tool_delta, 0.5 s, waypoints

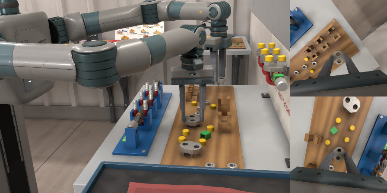R 127 418 982, 0 100 0, -100 0 7, 46. L 273 378 1294, 0 100 0, 69 0 73, 45. Camera 447, -2 33 95, 100 6 0

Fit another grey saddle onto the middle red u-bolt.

R500500500500499500489 L500500499500500500490
